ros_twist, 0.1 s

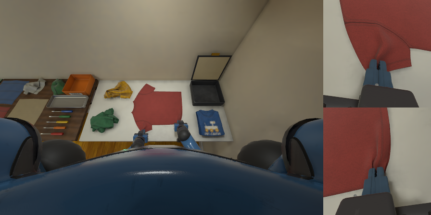R 382 -138 20, 65 -1 -76, -1 -100 0, 2. L 305 142 20, 65 0 -76, 0 -100 0, 4. Base. Head 0 63. Camera 92 0 847, 46 0 -89, 0 -100 0

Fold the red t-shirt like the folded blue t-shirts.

right_twist: {linear: {x: -0.001, y: 0.004, z: 0.022}, angular: {x: 0.07, y: 0.15, z: 0.00}}
right_gripper: {position: 0.001}
left_twist: {linear: {x: 0.001, y: 0.001, z: 0.051}, angular: {x: 0.06, y: 0.13, z: 0.00}}
left_gripper: {position: 0.000}
cmd_vel: {linear: {x: 0.000, y: 0.000}, angular: {z: 0.00}}
head: {pan: 0.00, tilt: 0.00}
